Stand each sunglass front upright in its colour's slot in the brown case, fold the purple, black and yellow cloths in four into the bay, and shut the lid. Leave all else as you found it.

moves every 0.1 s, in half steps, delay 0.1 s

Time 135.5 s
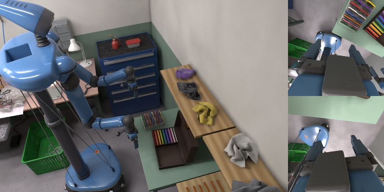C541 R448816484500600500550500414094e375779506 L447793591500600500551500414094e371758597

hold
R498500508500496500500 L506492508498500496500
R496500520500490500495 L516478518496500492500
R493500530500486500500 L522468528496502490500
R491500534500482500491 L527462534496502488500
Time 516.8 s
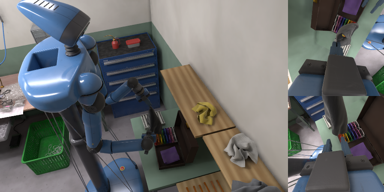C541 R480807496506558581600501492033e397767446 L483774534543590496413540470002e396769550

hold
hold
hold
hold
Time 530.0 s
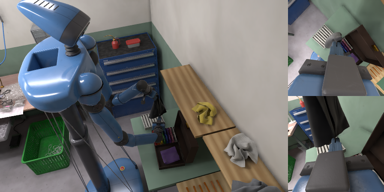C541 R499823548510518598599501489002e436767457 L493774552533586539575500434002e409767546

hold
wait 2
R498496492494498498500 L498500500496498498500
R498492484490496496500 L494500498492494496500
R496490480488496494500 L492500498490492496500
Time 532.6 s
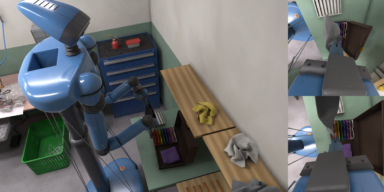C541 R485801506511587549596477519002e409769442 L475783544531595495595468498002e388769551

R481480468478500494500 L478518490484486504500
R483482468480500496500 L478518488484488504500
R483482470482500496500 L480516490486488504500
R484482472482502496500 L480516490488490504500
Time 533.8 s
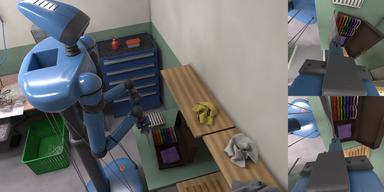C541 R476792492519596519594476523002e405768438 L465792539527594478595478524002e375768551

hold
hold
hold
hold
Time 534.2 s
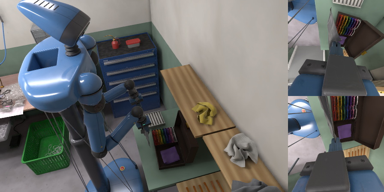C541 R476792492519596519594477523002e406768438 L465792539527594478595478524002e375768551

hold
hold
hold
hold
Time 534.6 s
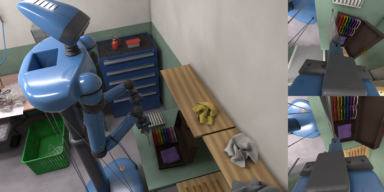C541 R476792492519596519594476523002e406768438 L465792539527594478595478523002e375768551

hold
hold
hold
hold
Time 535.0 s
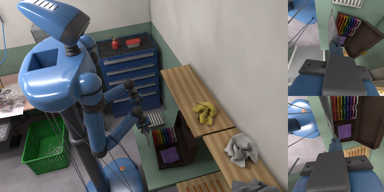C541 R476792492519596519594476523002e406768438 L465792539527594478595478523002e375768551

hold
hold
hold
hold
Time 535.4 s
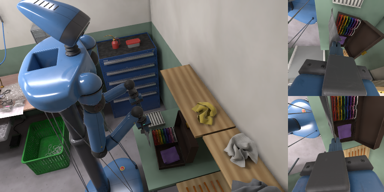C541 R476792492519596519594477523002e406768438 L465792539527594478595478523002e375768551

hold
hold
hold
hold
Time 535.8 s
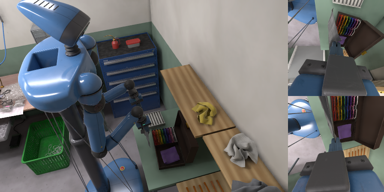C541 R476792492519596519594476523002e406768438 L465792539527594478595478523002e375768551

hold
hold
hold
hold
R490500496 L490500498
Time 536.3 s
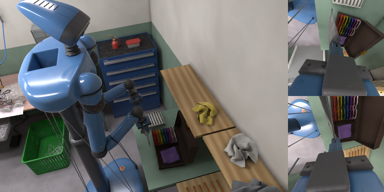C541 R476792492519596519594476523002e406768438 L465792539527594478595478523002e375768551

R480500492500500502500 L482502494500500502500
R474502488 L474502490
R470502487498500502500 L470502489500500504500
R468502487498500504500 L468504489
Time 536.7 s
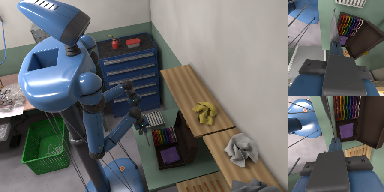C541 R471793489518597518595478523002e402767434 L460793537526594478595479523002e370767552

R466504487 L466504487500500504500
R464506487498498504500 L462504487
R462506485 L460506485500500504500
R460506485500500504500 L460508485498498504500
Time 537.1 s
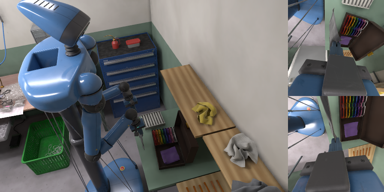C541 R464794487516597517595481524002e398765431 L453794534524594478595481523002e364765553

R458506485500500504500 L460508485498498504500
R458510483498500504500 L460508485
R460512485498500504500 L460512485500500504500
R462518487500500504500 L462518485
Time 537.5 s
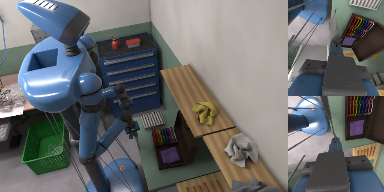C541 R454796483513598517596484523002e390761421 L442796530521595477596484524002e354761559

R466524489500500504500 L466524487498500504500
R478532492498500506500 L478532492498500504500
R488536496 L488538496
R496538498500500504500 L496538498500500504500
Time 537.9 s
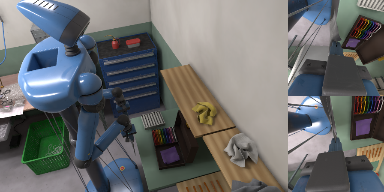C541 R448803481510598516596487523002e387758416 L437803528519595476596487524002e350758563

R498538498500500504500 L498538500
R500534500 L500534500498500502500
R500530500500500502500 L498530500498500502500
R498526500 L498526500
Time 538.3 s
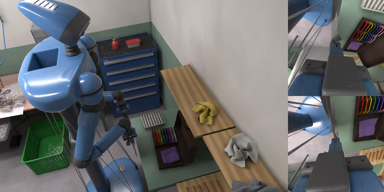C541 R448811481507598516597489523002e386758417 L437811528517595475597489524002e350758562

R500522500498500502500 L502522500500500502500
R510516502498498504500 L510516502500500504500
R520510504 L520510506
R526508508500500504500 L526508508500500504500
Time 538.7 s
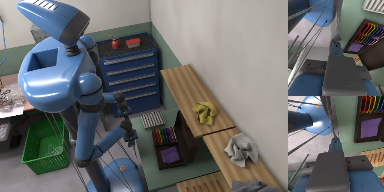C541 R450815481505599515597491524002e387759418 L438815528515596475597491524002e351759561

R528510508 L528510508500500504500
R532510507498500504500 L532512507498500504500
R534512507498500504500 L534512507498500504500
R536514507498500504500 L536512509500498504500
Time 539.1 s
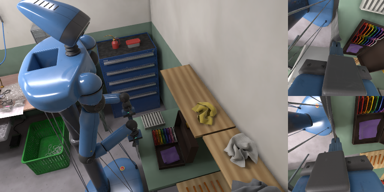C541 R457817483502599514597494524002e392763427 L446817530512596474597494524002e360763555

R536516509498500504500 L536514511500500506500
R538516509498500506500 L538518509500500506500
R540516509498500506500 L540518509500500506500
R542518509498500506500 L540518509498500504500
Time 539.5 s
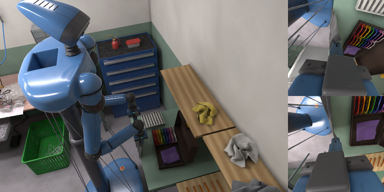C541 R466821485498599513597499524002e399767435 L455821532508596474597499524002e370767553

R540520509 L540518511498500504500
R538520509500500504500 L540520511500500506500
R538518509498500506500 L538520509500500506500
R538518509498500506500 L538520509498500504500
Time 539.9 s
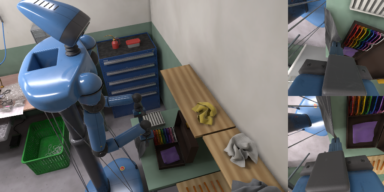C541 R475826488494599512597503524002e408769441 L463826534504596473597503523002e381769551

R538520509498500504500 L536520509498498504500
R534518507500500504500 L534518509500498504500
R532516507500500504500 L532516507500500504500
R530516507498500504500 L530516507500500504500
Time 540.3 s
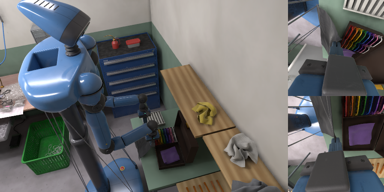C541 R483830490490599512597507524002e417769446 L471830536501596472597506524002e391769551

R526516506498500504500 L526516508500500504500
R522514504 L522514506500500504500
R518510504500500502500 L518510504
R510504504 L510504502500500502500
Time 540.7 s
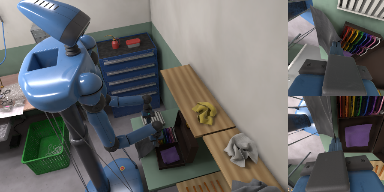C541 R488833491488599511597509524002e423769449 L477833537498596472597509524002e398769551

hold
hold
hold
R500500498 L500500500
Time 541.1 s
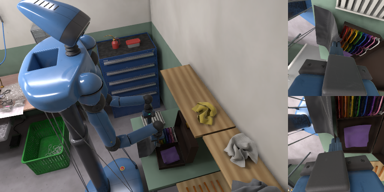C541 R488833491488599511597509524002e424769450 L477833537498596472597509524002e399769552

hold
R500500500
hold
hold
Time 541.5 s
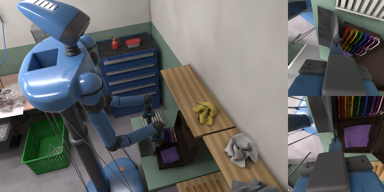C541 R488834491488599511597509524002e424769450 L477834538498596472597509524002e399769552

hold
hold
hold
R498506500500500498500 L498506502498500496500
R494512500502500494500 L496512502498502494500
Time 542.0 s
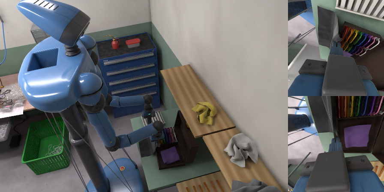C541 R488834491489599511597508524002e423769449 L477834538499596471597508524002e398769552

R490514502502500492500 L494514502500502492500
R488514502502502492500 L492514502500500490500
R486518500502502490500 L492516502500500488500
R486518500504502488500 L492518502500502488500
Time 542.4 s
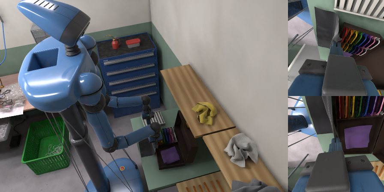C541 R486838491495599513597502523002e418769447 L475838538505595470597502523002e393769551

R484518500504502488500 L492520502500502488500
R482520500504500488500 L488520502500502488500
R480520498504500488500 L486520500500502486500
R478518498504502488500 L482520498500504486500
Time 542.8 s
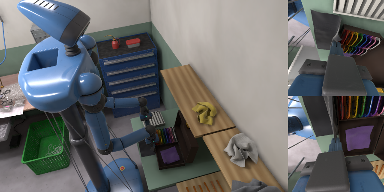C541 R482842491503599515597493522002e413769444 L473842538513595470598494521002e389769551

R474516498504502486500 L482518498500504486500
R472518496504502486500 L482516498498502484500
R474518496504502486500 L480518498498502484500
R476518496504502484500 L478518496500502484500
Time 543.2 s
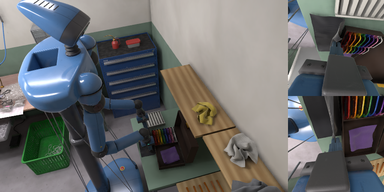C541 R477846491513598517596483520002e405768439 L470846538523592469597483519002e381769550

R478520496504502484500 L480520496500502484500
R480522496504500486500 L480522496500502484500
R480522496504500486500 L480522498500504486500
R480520496504502486500 L482520498498504484500
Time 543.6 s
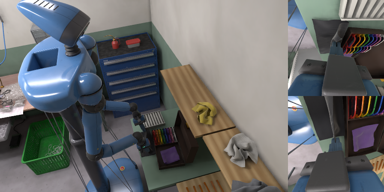C541 R471851490526594520594470519002e399766431 L464851537534588468594470516002e372767549

R482520496504502486500 L480520498498502484500
R482520498504502486500 L482520498500502486500
R482520498504502488500 L484520498500502486500
R484520496504500488500 L484520498500502486500
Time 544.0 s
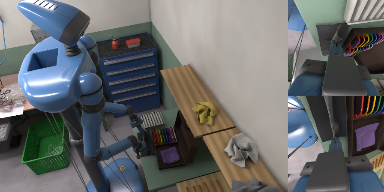C541 R468855489535591522591461516002e398765427 L461855537542584466591461515002e368766549

R486520496504502488500 L484520496500502488500
R486518496504502488500 L486518496500502488500
R488516498502500490500 L488516498500502488500
R488514498502500490500 L488514498500502490500
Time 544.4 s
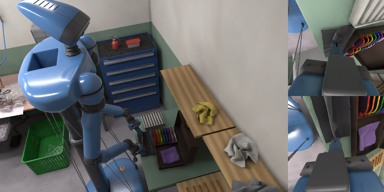C541 R464860489544587524587452515002e399764422 L457860536550579465586452514002e365765547

R490512498502502492500 L490512498498502492500
R492510498502502494500 L492512500500502492500
R496506500502500496500 L496506500
hold
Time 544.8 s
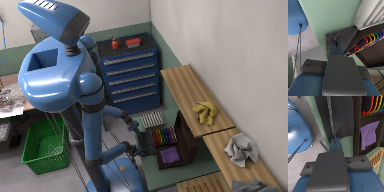C541 R463862488548584525584448513002e402764420 L456862536554576464584447513002e365765547

hold
hold
L494498500498500498500
L490496498498502496500
L486496498498502494500
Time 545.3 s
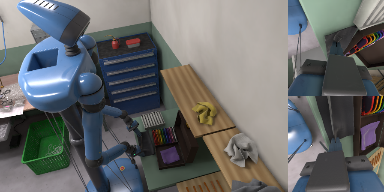C541 R462862488548584525584448513002e402764420 L455862536554576463584447513002e364765546

L484496498498502494500
L482498496498502494500
L482498496498502492500
L482500496498502492500
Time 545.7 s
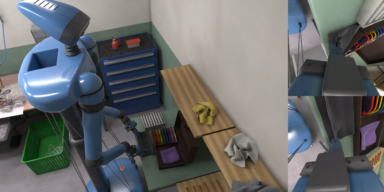C541 R462862488548584525584448513002e402764420 L451861535557573461581443512002e361764543

L484502496498502494500
L486502496498502494500
L490502496498502494500
L494502498
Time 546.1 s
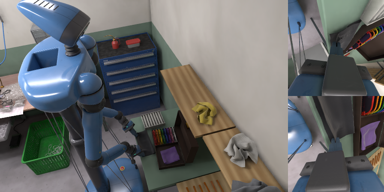C541 R462862488548584525584448513002e402764420 L448862534559569460579440512002e360763541

L498500500
hold
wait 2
R500500500500500500516 L500500500500500500514
hold
